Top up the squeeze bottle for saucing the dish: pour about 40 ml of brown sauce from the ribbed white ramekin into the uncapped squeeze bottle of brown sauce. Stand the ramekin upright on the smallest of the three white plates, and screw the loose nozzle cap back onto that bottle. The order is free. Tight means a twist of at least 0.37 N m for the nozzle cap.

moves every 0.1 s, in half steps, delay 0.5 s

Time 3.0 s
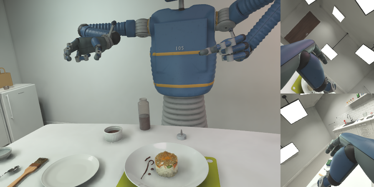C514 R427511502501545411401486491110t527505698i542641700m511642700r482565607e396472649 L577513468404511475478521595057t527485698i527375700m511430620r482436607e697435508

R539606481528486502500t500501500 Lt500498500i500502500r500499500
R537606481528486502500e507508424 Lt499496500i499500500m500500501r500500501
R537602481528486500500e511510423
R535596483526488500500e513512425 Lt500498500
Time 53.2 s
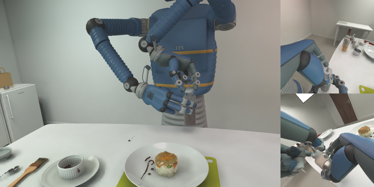C514 R553577478590543509510500400050t526536698i541612700m511613699r482568591e438474557 L555555480516581443404500473021t528458698i528393700m511430609r481433597e589437509

Lr500499498
L502498502
Rt505530493r500501499 L502494502
L504490501
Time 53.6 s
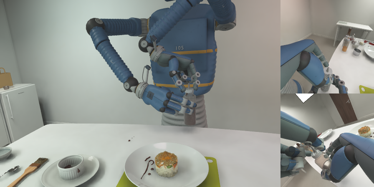C514 R553577478590543509510500400050t526536698i541612700m510613699r482568591e438474557 L555556480516581443404500473021t528459698i528394700m511429606r481433595e589437509

hold
hold
L504500503t500495499i500504499m500500501r500500501
L504502503t500496499i500503499m500501503r500501503
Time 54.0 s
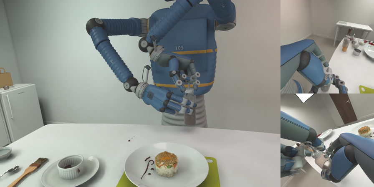C514 R553577478590543509510500400050t526536698i541612700m510613699r482568591e438474557 L555555480516581443404500473022t528459698i528394700m511428602r481431591e589437509

L504504503m500501505r500502504
L504504503m500501505r500502504
Lm500501504r500501503
hold
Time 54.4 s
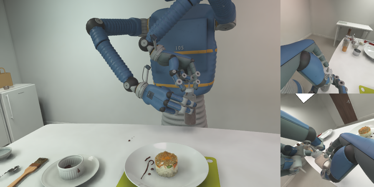C514 R553577478590543509510500400050t527536698i541612700m511613699r482569590e438474557 L555555480516581443404500473021t528458698i528394700m511428602r481431591e590436509

hold
Lt500494499i500505499m500499500
Li500506499m500499498r500499499
Lt500493499m500499497r500499497
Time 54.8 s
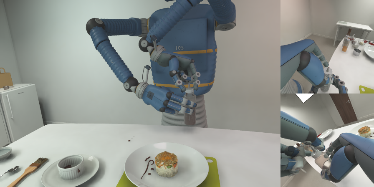C514 R553577478590543509510500400051t527536698i541612700m510613699r482569590e438474557 L555555480516581443404500473021t528459698i528394700m511429606r481433594e590437509

Li501507499m500499496r500499496
Lm500499496r500499496
L502498500
L502494500m500500498r500499498
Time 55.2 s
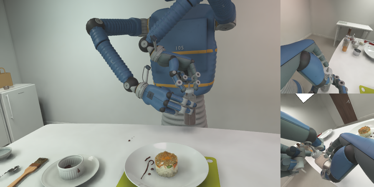C514 R553577478590543509510500400051t526536698i541612700m510613699r482569590e438474557 L555556480516581443404500473021t528459698i528394700m511430608r481434596e590437509

L504490501
hold
Lt501493499i500505499
L504500503t500495499i500503499m499500501r500501501
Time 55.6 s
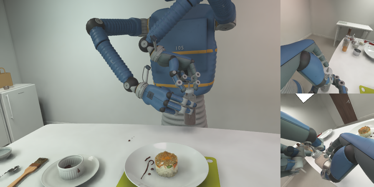C514 R553577478590543509510500400051t526536698i541612700m510613699r482569590e438474557 L555556480516581443404500473022t528459698i528395700m512428604r481432592e590437509

L504502503t500496499m499501504r500501504
L504504503m500501505r500502505
L504502503m500501505r500501505
hold
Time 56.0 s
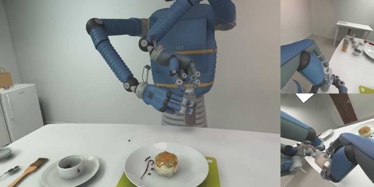C514 R553577478590543509510500400051t527536698i541612700m511613699r482569590e438474557 L555555480516581443404500473021t528459698i528395700m512428602r481431590e590436509

hold
L504498503
Lm500500502r500501501
hold
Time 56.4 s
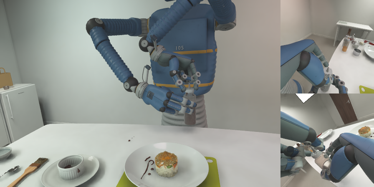C514 R553577478590543509510500400051t527536698i541612700m511613699r482569590e438474557 L555555480516581443404500473021t528459698i528394700m511429605r481433594e590437509

hold
hold
L502500500
L502502500
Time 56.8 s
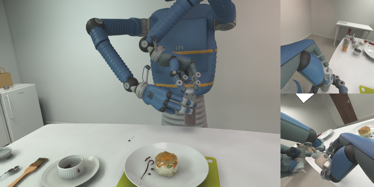C514 R553577478590543509510500400051t527536698i541612700m511613699r482569590e438474557 L555556480516581443404500473021t528459698i528394700m511430608r481433597e590437509

L502504502
L504502503500504500500
L506500503500516500500
L510498503500530500500
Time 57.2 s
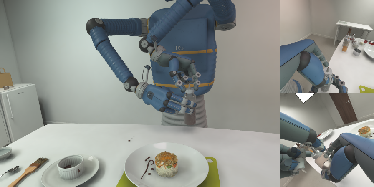C514 R553577478590543509510500400051t527536698i541612700m511613699r482569590e438474557 L555556480516581443404500473021t528459698i528394700m511430609r481434597e590437509

L512498504500540500500
L512498504500544500500
L510498501500546500500t500495499m500500499r500500499
L510498499500544500500i501505499m500499498r500499498
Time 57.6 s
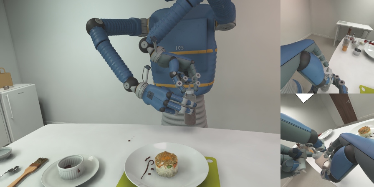C514 R553577478590543509510500400051t527536698i541612700m511613699r482569590e438474557 L555557480516581443404500474021t528458698i528394700m511430609r481434597e589437509

Rt502530493 L510498499502544498500t500494499i501506499m500499497r500499497
L510498499504542499500t500493499i501507499m500499496r500499497
L508496499513538496500m500499496r500499496
L505494497523532491500m500499496r500499497
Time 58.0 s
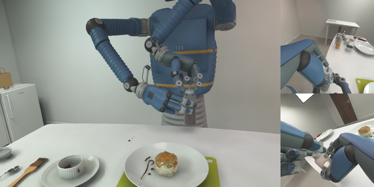C514 R553577478590543509510500400050t527536698i541612700m510613699r482569590e438474557 L556557480503580441400500495021t529459698i528394700m511430609r481434597e592432509

L503492494530528488500r500499497
L501494492532528486500
L501494492530528486500t499494499i500505499m500500499r500499499
L501496492529530484500t499496499i500503499m500501501r500500502
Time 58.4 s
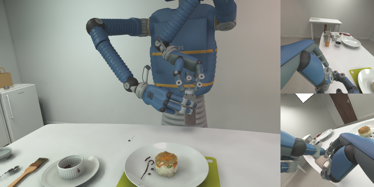C514 R553577478590543509510500400050t526536698i541612700m510613699r482569590e438474557 L556557480486581443403500523021t529458698i528394700m511429606r481433594e597426510

L499494494529530484500i500504499m500501503r500501503
L499496494527532482500t499495499i501505499
L499496494527530482500t499494499i501506499
L497498495525530479500i501507499m500500499r500500499
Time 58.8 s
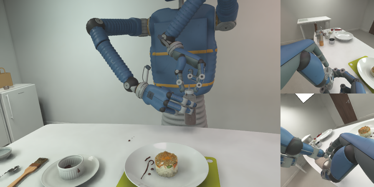C514 R553577478590543509510500400050t526536698i541612699m510613699r482569590e438474557 L556557480482588457408501540021t529458698i528394700m511428603r481432591e607422507

L497498495525530479500t499493499m500499498r500499498
L494498497521536479500m500499497
Rt505530493i499485497m500486496 L498498500512560484500r500499498
L500500502505586493500
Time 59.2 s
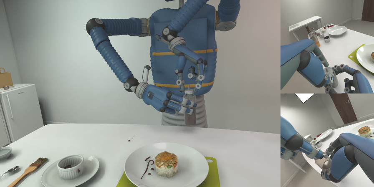C514 R553577478590543509510500400050t525536698i541612699m510613699r482569590e438474557 L556557479486597480418500558021t529458698i528394700m511429605r481432593e615420505

L505500505500606498500e594482493
L507500505500612502500
L507500505499612504500
L503500505499612504500
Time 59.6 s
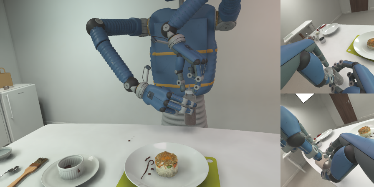C514 R553577478590543508510500400051t525536698i541612699m510613699r482569590e438474557 L555556479497600497431500572021t529458698i528394700m511428603r481432592e618420504

L503500505499612504500
L503500505499612504500
L505498505499604504500
L505498505499596504500
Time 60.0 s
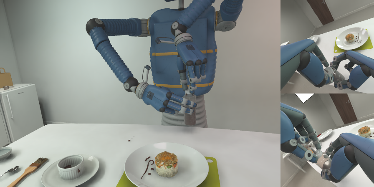C514 R553578478590543509510500400051t526536698i542612700m511613699r482569590e437474557 L555557479502600501482499598021t529458698i528394700m511428602r481431590e631417504

L504498503499574504500e527494508
Rt506530492 L502498502499542504500
hold
L502500502500502502500
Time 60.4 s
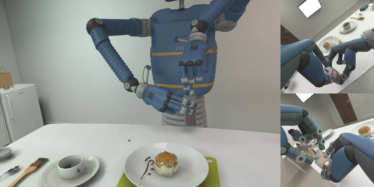C514 R553578478590543509509500400051t526536698i542612700m511613699r482569590e438474557 L555557479502600501542499591021t529458698i528394700m511428602r481431590e653415504

hold
hold
hold
L499502504498500502500t499497499i500503499
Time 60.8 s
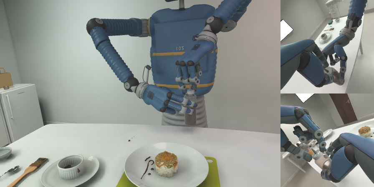C514 R554577478590543509509500400051t526536698i542612700m511613699r482569590e438474557 L555557479501600500585499553021t529458698i528394700m511428602r481431590e661412507

Lt501500500i500501500
Lt500501500i500498500
Lt500503500i500497500
Lt500504500i500496500
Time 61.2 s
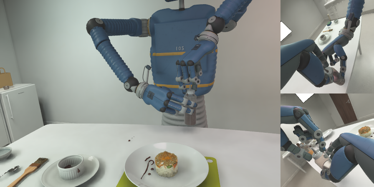C514 R554577478590543509510500400050t527536698i542613700m511613699r482569590e438474557 L556556479501600500585499552021t529458698i528394700m511428602r481431590e662412507

Lt499508500i499492500m500501504r500502504
Lt498507500i499493500m500501509r500503509
Rt503530493i498483496 Lt498504500m500500509r501504510
Lm499500510r500501509
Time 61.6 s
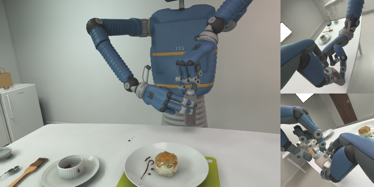C514 R553577478590543509510500400050t527536698i542613700m511613699r482569590e438474557 L555557479500600499585500552022t530459698i528393700m511428602r481431590e663413507

Lm499501508r500501507
L501498504500484500500t499499500m500502506r500500505e472494498
L499498504500454500500m500500503
L499498504500424500500m500499503
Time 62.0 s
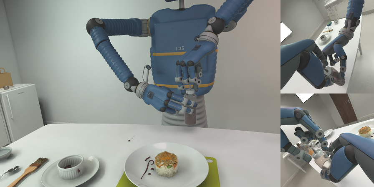C514 R554577478590543509510500400050t528536698i542613700m511613699r482569590e437474557 L555557479500600499585500552033t529466698i527385700m511429606r481433595e663414506

L497498504500402500500r500500501
R499496504 L499500504500388498500
L497500506500380498500
L497500506501378496500
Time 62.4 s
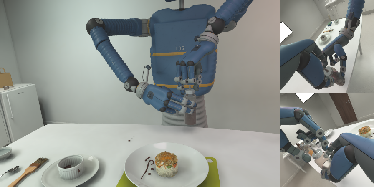C514 R553577478590543509510500400050t527536698i542612700m511613699r482569590e437474557 L556557479500600499584500554034t527467698i527383700m511431617r481436605e663414506

L497500506501376496500
L499500506501376496500
L499500506501376496500
L499498506501378496500
